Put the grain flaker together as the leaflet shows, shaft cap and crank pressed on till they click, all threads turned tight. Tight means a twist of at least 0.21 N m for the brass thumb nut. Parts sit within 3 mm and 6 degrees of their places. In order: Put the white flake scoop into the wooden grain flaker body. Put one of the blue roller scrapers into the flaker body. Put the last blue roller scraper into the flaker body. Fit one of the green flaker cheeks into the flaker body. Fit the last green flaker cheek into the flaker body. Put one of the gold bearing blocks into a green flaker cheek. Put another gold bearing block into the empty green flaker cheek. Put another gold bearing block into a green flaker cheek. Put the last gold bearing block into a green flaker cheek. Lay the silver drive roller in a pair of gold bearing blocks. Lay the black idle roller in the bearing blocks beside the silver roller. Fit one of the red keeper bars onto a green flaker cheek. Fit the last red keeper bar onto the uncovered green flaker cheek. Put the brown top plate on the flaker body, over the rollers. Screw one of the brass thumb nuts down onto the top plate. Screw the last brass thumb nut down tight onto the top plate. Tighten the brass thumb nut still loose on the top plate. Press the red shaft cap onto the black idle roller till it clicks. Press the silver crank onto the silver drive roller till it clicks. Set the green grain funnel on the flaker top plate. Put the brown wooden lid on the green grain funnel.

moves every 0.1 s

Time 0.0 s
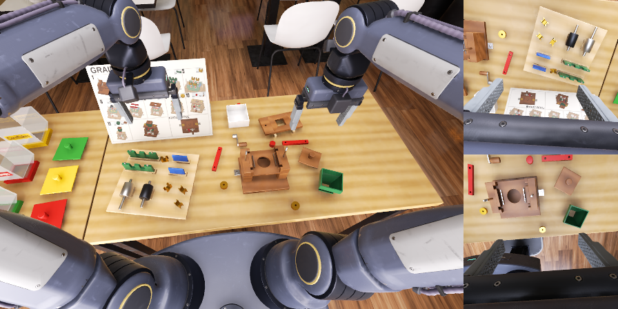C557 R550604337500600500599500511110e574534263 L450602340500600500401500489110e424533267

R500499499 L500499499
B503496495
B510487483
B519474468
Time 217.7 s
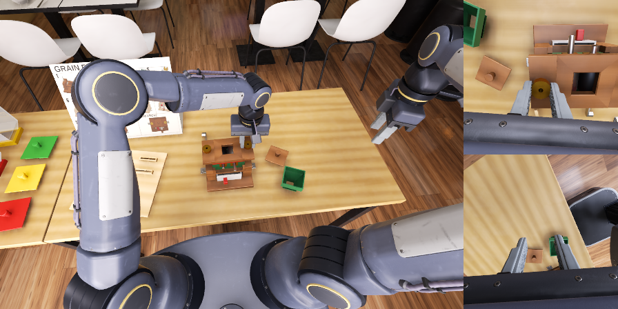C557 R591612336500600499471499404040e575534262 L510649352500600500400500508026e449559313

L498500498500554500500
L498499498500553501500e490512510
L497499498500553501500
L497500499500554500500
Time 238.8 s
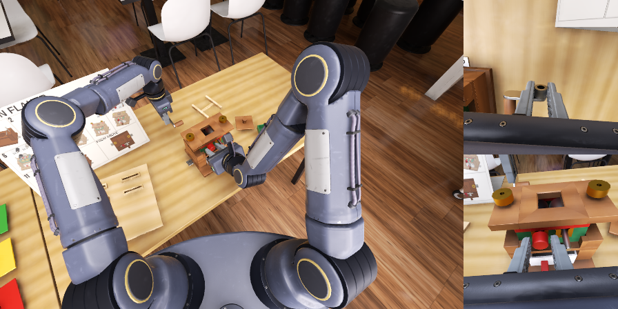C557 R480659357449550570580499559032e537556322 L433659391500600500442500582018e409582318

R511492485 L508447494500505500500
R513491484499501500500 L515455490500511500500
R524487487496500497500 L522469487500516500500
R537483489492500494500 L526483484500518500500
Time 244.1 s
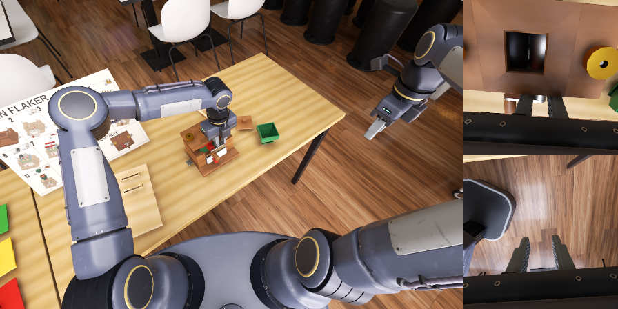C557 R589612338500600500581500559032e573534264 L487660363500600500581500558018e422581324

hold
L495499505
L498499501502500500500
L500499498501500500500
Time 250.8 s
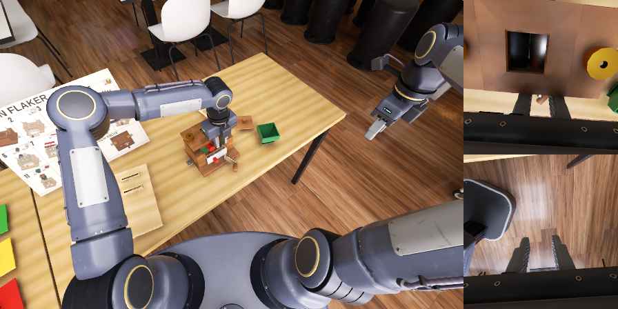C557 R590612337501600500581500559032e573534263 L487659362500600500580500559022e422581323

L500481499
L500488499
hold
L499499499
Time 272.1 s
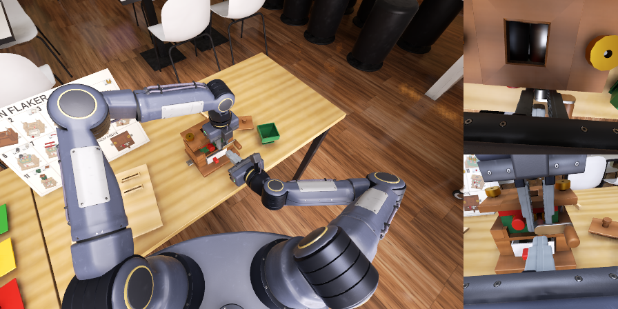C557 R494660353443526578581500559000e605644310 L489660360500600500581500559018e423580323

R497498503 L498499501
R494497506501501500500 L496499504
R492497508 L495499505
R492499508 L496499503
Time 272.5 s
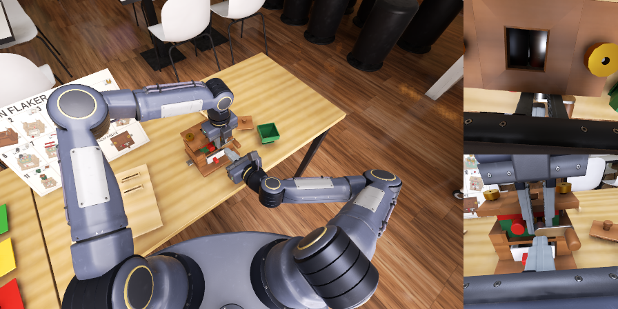C557 R492660356444526578581500559000e603644312 L488660361500600500581500559018e423580323

R493500508 L496499503501499500500
R493500508 L496499504
R494500508 L496499505502500501500
R493501509 L496500505502500501500
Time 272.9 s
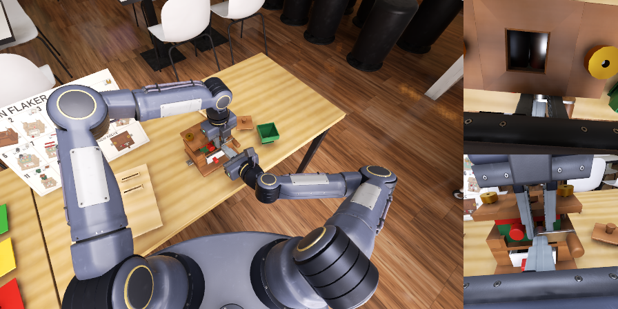C557 R489660359443526578581500559000e600644315 L487660362500600500581500559018e422580324

R492501511
R491502512
R490502513
hold
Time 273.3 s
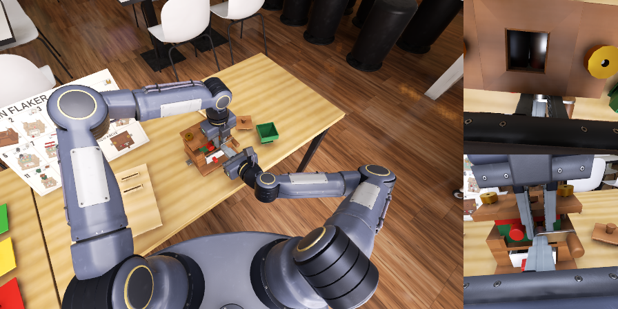C557 R489660360444526578581500558000e599644317 L486660363500600500581500559018e421580324

hold
R495501507e498502501 L498500503
R498500502 L499500501
R502500497 L499500500500500500500
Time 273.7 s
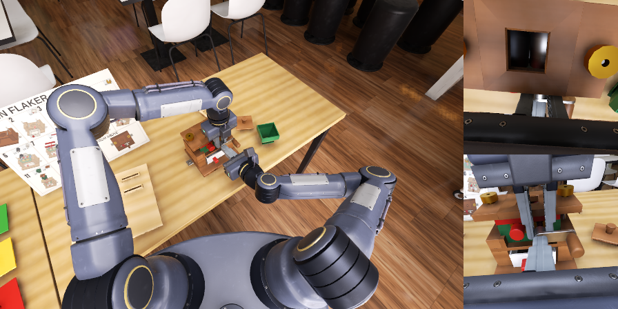C557 R489660359444526579581500558000e600644315 L487660362500600500581500559018e422580324

R506499491 L499500500
R508499487 L500500499
R509498486 L500500498501499500500
R507499489e508502490 L501500497
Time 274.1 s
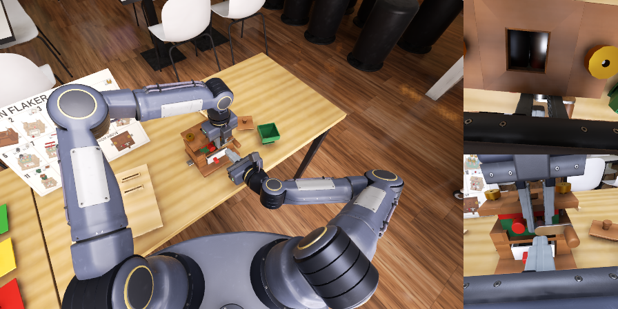C557 R493659354444526578581500558000e604644311 L488660361500600500580500560018e423580323

R505500492e506503492 L502500495
Re503502496
R500499498
hold
hold
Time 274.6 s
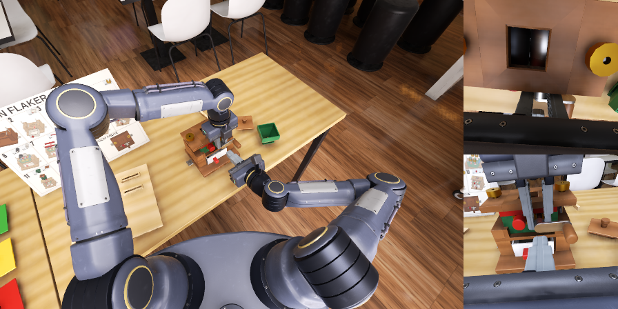C557 R494660352444526578581500558000e605645309 L488660361500600500580500560018e423579323

R510495485 L500500498
R519492473e519495478 L499500500500501500510
R516493477e516497480 L499500500500501500507
hold
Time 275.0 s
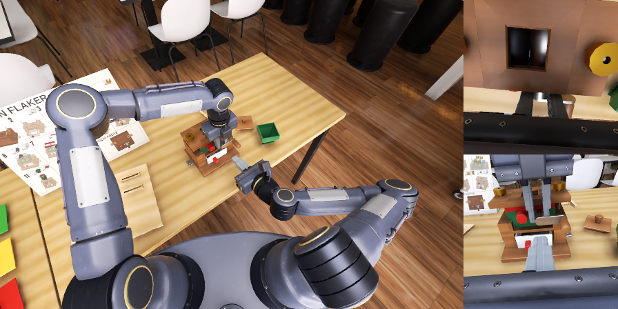C557 R499657346443526578581500559000e610643303 L487660361500600500581500559018e423579323

hold
hold
hold
R501499500499500500540 L500497499
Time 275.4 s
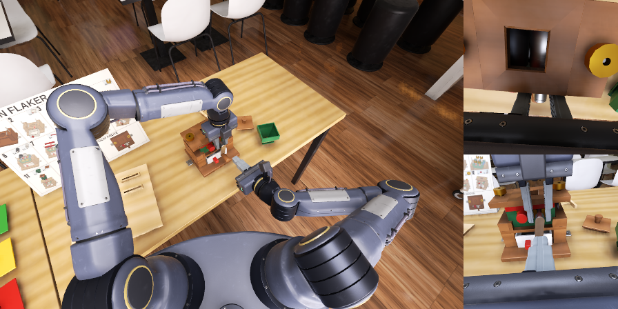C557 R500657345444526578581500559000e610643303 L488660361500600500581500559025e423580323

R508498504493500497540 L501489497e499499499
R516495509486501495540 L501479495500499500500
R520493511483502494540 L497472493500498500500
R520493511482503493540e507425504 L489468490500496500500e497490495
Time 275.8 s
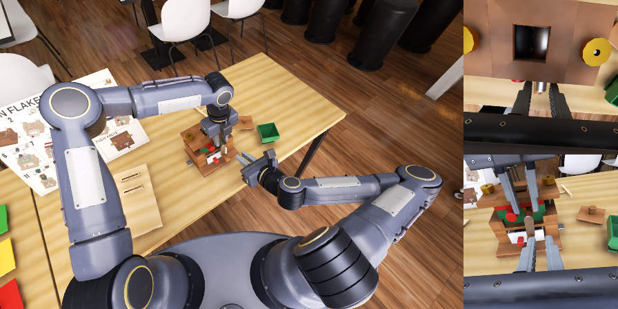C557 R504656348446538575582504558013e614624306 L488654360500600500580500560025e422576321

R520494511482503492540 L474472485500492500500e476480480
R519496511482503493540 L459479481500488499500
R519497512482503493540 L452483478500486499500
R519498514482504492528 L451484478500486500500
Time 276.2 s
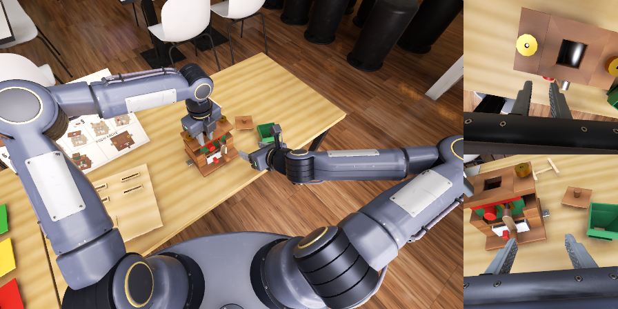C557 R514654354455564562585510552078e613592304 L473643353500600500570499571025e409567310

R518500515482504492500e476438496 L452484478500486500500
R518502516483505492500 L452484479499486500500
R517503518483505492500 L452483479499486500500e475482457
R515505519483505492500 L453484479500487500500e480483455
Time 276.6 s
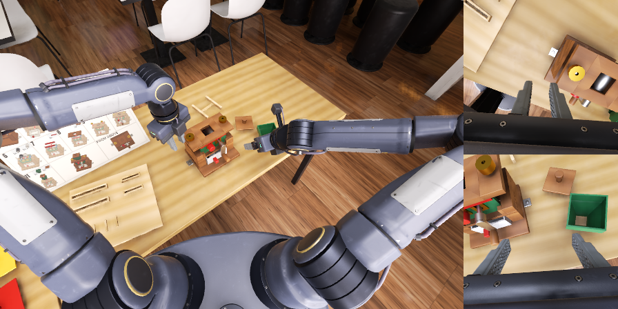C557 R520655361465580549589511545092e604571304 L456638345500600500556499583025e398558292

R514507520483505492500 L454484479500486500500e486482453
R514509520483505492500 L453483478500486501500e492480451
R513511520484505491500 L452483478499486501500
R512511521484506490500 L452483478499486500500
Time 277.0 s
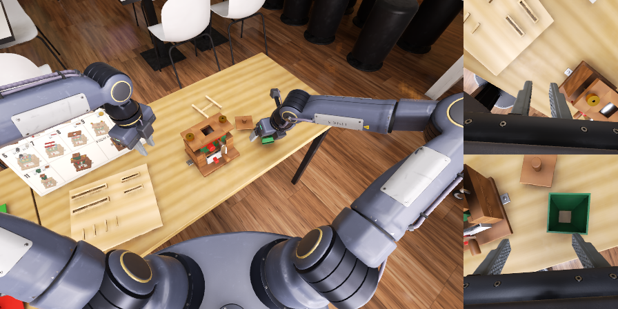C557 R526658370478593530593511535092e598575313 L436631337500600501538499592025e394550271

R512511522484506490500 L452484479500486500500
R513510522485505490500 L453484479500486500500
R513509521486505490500 L453484478500486500500
R511507518488505491500 L453483478500486500500
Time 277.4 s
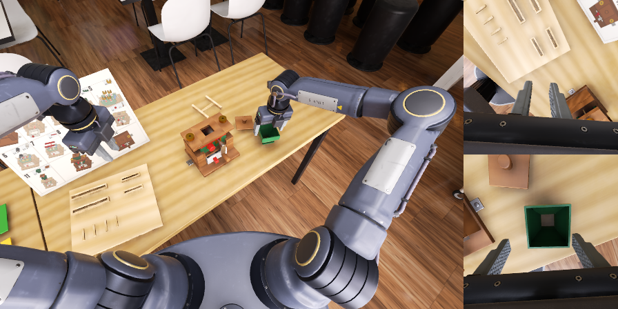C557 R532663380495600506597503525092e589582325 L414623327501600501516499599025e402540253

R506504510493503495500 L453484478500486501500
L452484478499486501500
R501500500 L453483478499487500500
L456484479500487500500
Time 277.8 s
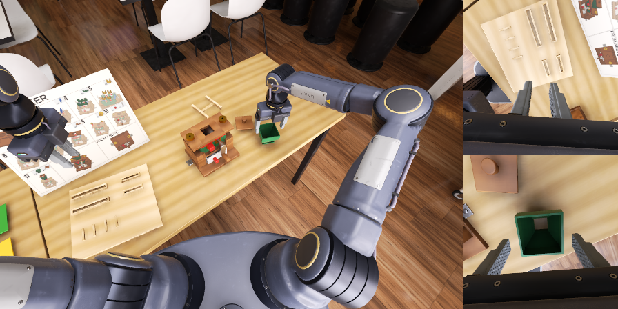C557 R534664383500600499597501523092e585584328 L396617319500600500498500600025e413535246

R500499500 L464488483500489500500
L474491487500492500500
L485495492
hold
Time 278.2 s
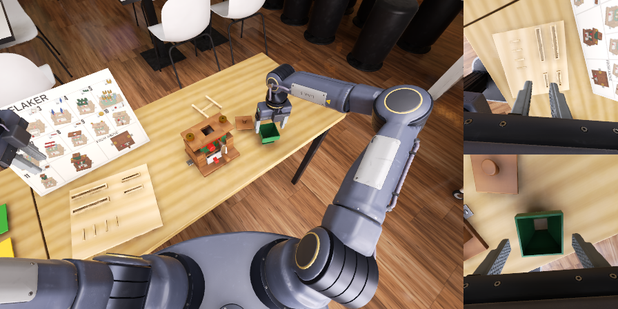C557 R534664383500600500597500523092e586584328 L382613313501600501484500599025e417533245

hold
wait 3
L501499499
hold
hold
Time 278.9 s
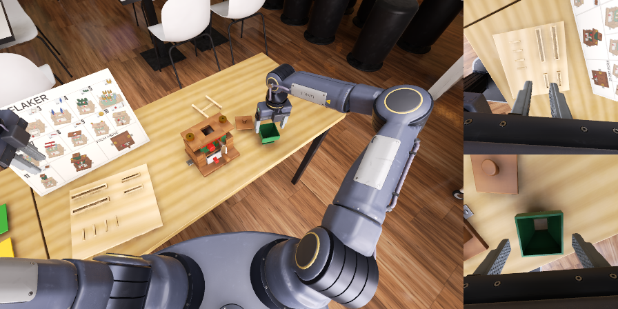C557 R534664383500600500597500523092e585584328 L382613313500600500484500599025e416533245

R500509500500500499500
R500518501
R500519501
R501513500
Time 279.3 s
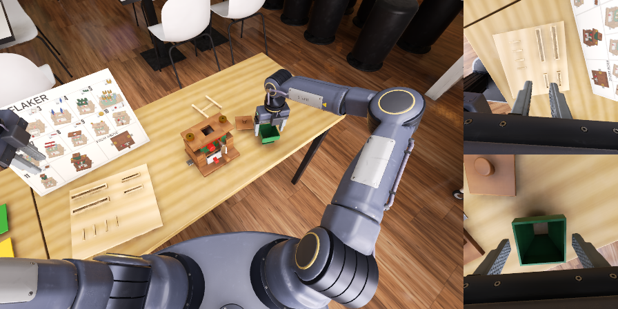C557 R534670384501600499597500523092e585587330 L382613313500600500484500599025e416533245

R501506499
R500502499
hold
R500499499500500500460
R500499499500500500460
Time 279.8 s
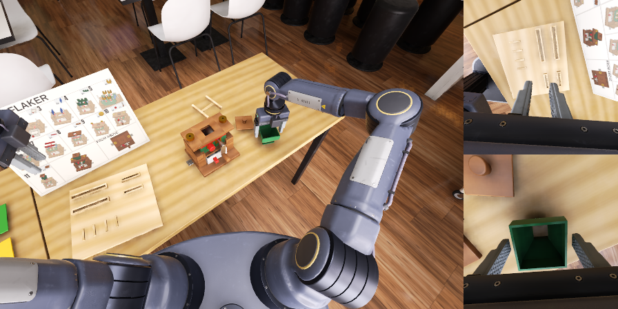C557 R534672384501600499597499523092e585588330 L382613313500600500484500599025e416533245

R500499499501500500460
hold
R500499499500500500460
R500500499500500500460
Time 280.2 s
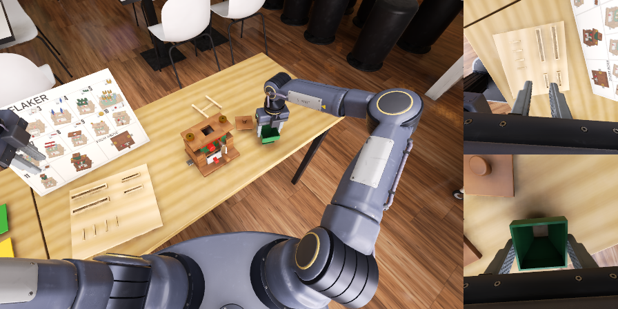C557 R534672384501600500597499523071e585588330 L382613313500600500484500599025e416533245

R500500499500500500490
R500500499500500500490
R500500499500500500490
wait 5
R500483499
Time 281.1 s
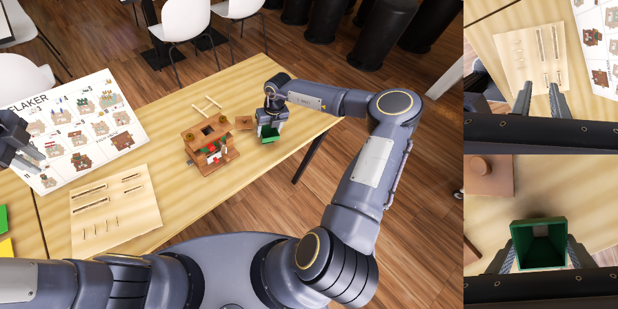C557 R534672384501600500597499523071e585588330 L382613313500600500484500599025e416533245

R500466500
R500451500
R499446499
R492445497500499500500
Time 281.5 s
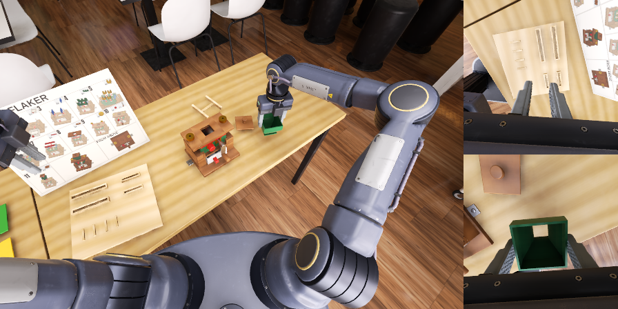C557 R533654384501600500597499522071e584579326 L382613313500600500484500599025e416533245

R482448495500496500500
R469459492500494500500
R456469489500491500500
R450480488500490500500
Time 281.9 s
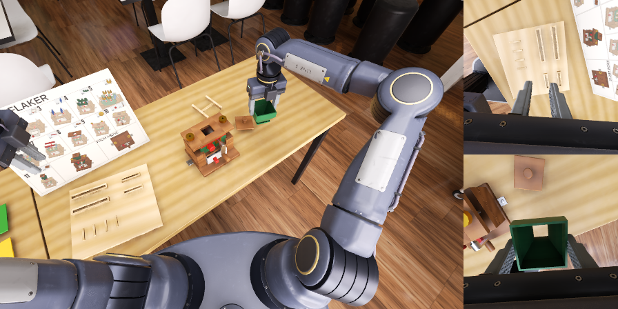C557 R521636381501600500595499531071e577572326 L382613313500600500484500599025e416533245

R448486488500490500500
R446488487500489500500
R446488487500489500500
R447488486500489500500
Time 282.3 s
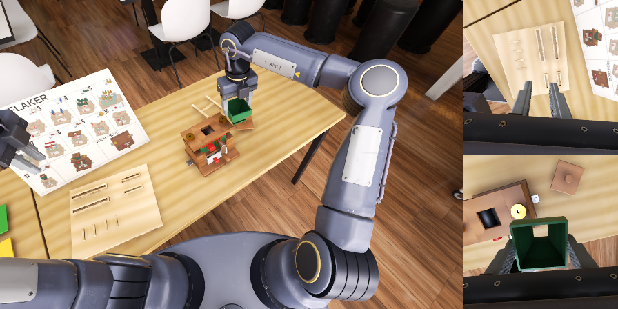C557 R499631376501600500589499545071e563572331 L382613313500600500484500599025e417533245

R447489487501489500500
R452496488501490500500
R462506490500492500500
R475516493500495501500
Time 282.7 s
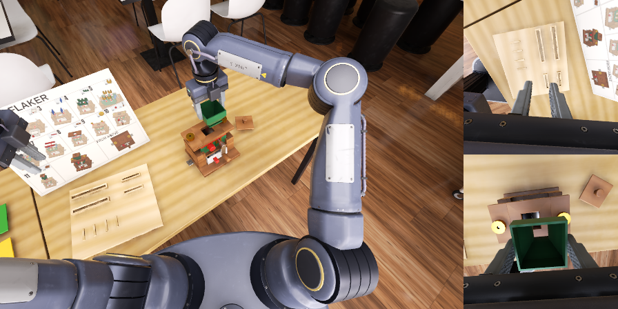C557 R479629371502600501582498557071e547573334 L382613313500600500484500599025e417533245

R488522496
R498516499
R501505499500500500500
hold
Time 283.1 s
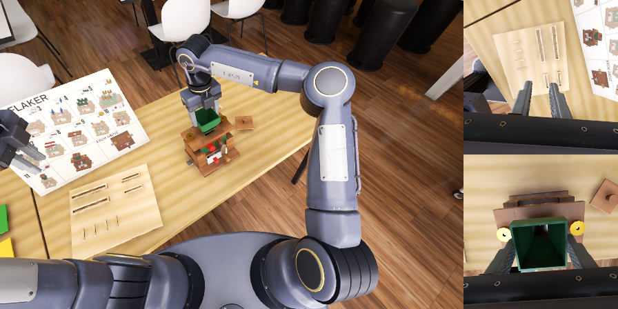C557 R475636370501600501581499559071e546576336 L382613313500600500484500599025e417533245

R501499499
hold
hold
R502499499
R502499500
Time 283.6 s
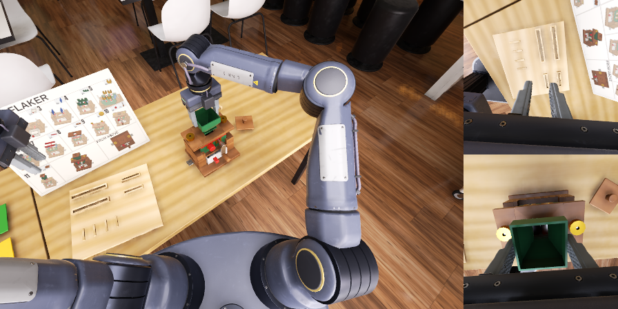C557 R476636370501600501581499559071e546576336 L382613313501600500484500599025e417533245

R502498500
hold
hold
hold
R500502499
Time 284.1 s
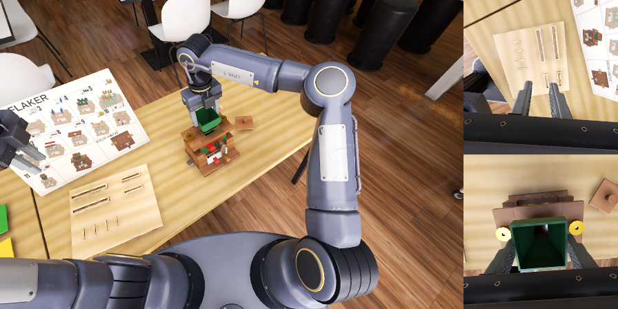C557 R476636371501600501581499559071e546576336 L382613313501600500484500599025e417533245

R500505499
R500508499500499500500
R501509499
R501508499
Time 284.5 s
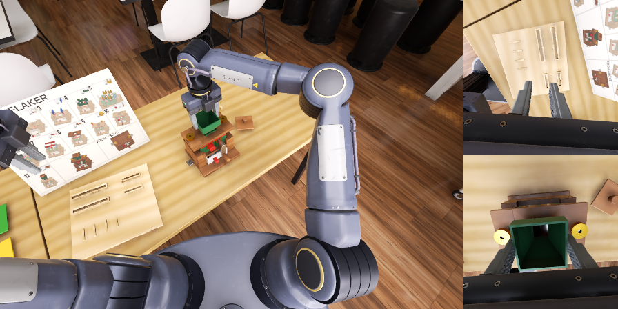C557 R476639371501600501580499560071e546578336 L382613313501600500484500599025e417533245

R501506499
hold
hold
R501501499500500500511
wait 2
